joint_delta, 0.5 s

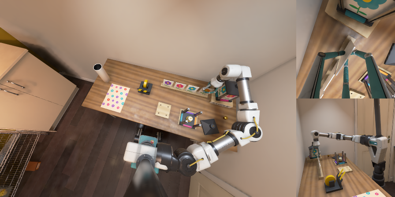R joints 105 61 -86 72 -90 101 17, 612 -425 942, 0 0 -100, -100 10 0, 0, tips 0 -7 199, 6 4 199, -4 4 199. Torso joints 249. Base. Camera 147 0 1746, 35 7 -93, 19 -98 -1

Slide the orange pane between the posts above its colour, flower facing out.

R488495519492491511497499t500509497i492493496m509491496 T508 B500500500
